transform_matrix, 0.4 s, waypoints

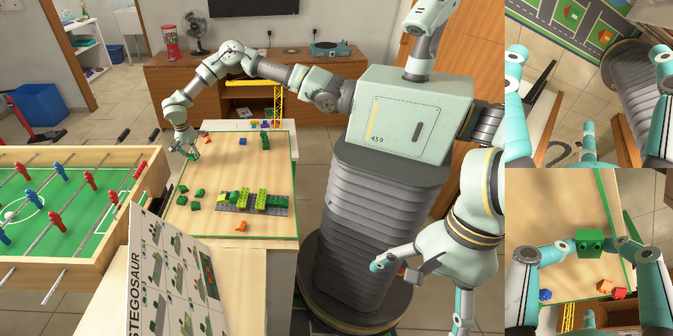R 230 -715 53, -21 -3 -98, -37 -92 11, 92, tips 0 -24 147, 22 13 147, -98 57 126. L 530 137 261, 0 0 -100, 0 -100 0, 142, tips 0 82 147, 71 -41 147, -71 -41 147. Base. Camera 862 31 708, -64 -45 -62, -54 84 -5
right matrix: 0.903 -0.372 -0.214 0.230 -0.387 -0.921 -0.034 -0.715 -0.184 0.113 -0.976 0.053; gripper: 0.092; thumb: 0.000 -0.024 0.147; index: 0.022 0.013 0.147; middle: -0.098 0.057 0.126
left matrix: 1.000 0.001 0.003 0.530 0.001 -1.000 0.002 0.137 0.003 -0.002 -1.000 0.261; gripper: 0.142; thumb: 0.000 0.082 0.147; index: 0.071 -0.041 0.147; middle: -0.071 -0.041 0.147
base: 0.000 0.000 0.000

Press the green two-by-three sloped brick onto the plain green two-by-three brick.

right matrix: 0.901 -0.372 -0.222 0.229 -0.387 -0.921 -0.030 -0.714 -0.193 0.113 -0.975 0.070; gripper: 0.077; thumb: 0.000 -0.018 0.145; index: 0.015 0.005 0.144; middle: -0.097 0.057 0.127
